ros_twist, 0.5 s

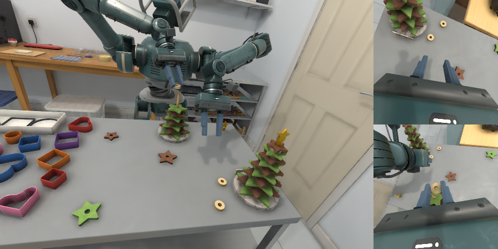R 441 4 1027, 65 30 -70, 42 -91 0, 25. L 581 115 918, 57 -2 -82, 8 -99 8, 40. Base. Camera 1021 -86 1205, -84 22 -50, 17 98 15

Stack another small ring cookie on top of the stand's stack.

right_twist: {linear: {x: -0.036, y: 0.016, z: -0.013}, angular: {x: 0.00, y: 0.00, z: 0.00}}
right_gripper: {position: 0.023}
left_twist: {linear: {x: 0.100, y: 0.025, z: -0.036}, angular: {x: 0.01, y: 0.14, z: 0.72}}
left_gripper: {position: 0.040}
cmd_vel: {linear: {x: 0.000, y: 0.000}, angular: {z: 0.000}}
